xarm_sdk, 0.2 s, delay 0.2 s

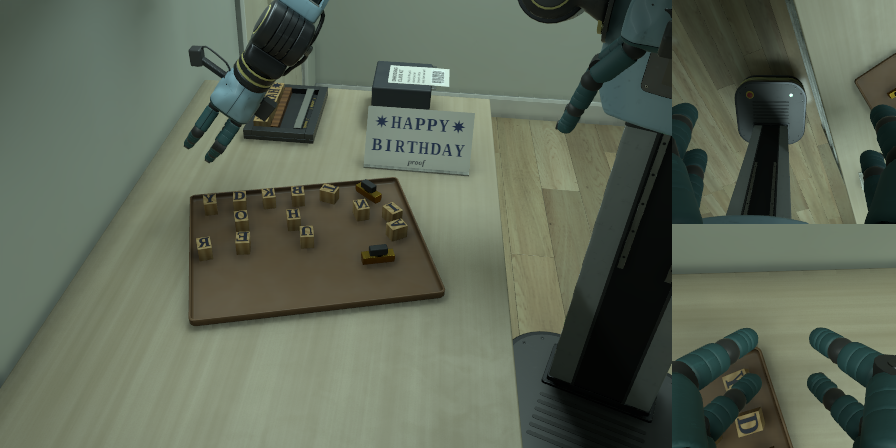R 314 -671 101, 18 -56 -81, -95 -31 1, 34, tips 19 -25 131, 19 25 131, -19 25 131, -19 -25 131. L 404 -80 326, 0 0 -100, 0 -100 0, 112, tips 19 66 131, 19 -66 131, -19 -66 131, -19 66 131. Base. Camera 1010 -82 629, -70 -37 -61, -47 88 1
right.set_servo_cartesian([314.5, -671.0, 100.9, 179.3, -35.7, -71.2])
right.set_gripper_position(256)
right.move_thumb(18.7, -24.9, 131.1)
right.move_index(18.6, 24.9, 131.0)
right.move_middle(-18.6, 25.1, 131.1)
right.move_ring(-18.6, -24.8, 131.1)
left.set_servo_cartesian([403.9, -79.7, 326.4, -179.9, 0.1, 0.0])
left.set_gripper_position(850)
left.move_thumb(18.6, 66.1, 131.0)
left.move_index(18.6, -66.1, 131.0)
left.move_middle(-18.6, -66.1, 131.0)
left.move_ring(-18.6, 66.1, 131.0)
base.move(0.0, 0.0, 0.0)

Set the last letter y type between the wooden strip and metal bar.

right.set_servo_cartesian([366.7, -656.3, 67.3, 179.4, -38.2, -49.7])
right.move_index(18.6, 24.8, 130.9)
right.move_middle(-18.6, 25.0, 130.5)
right.move_ring(-18.6, -25.1, 131.2)
left.set_servo_cartesian([404.1, -80.1, 326.3, -179.9, 0.0, 0.0])
base.move(0.1, 0.1, 0.0)
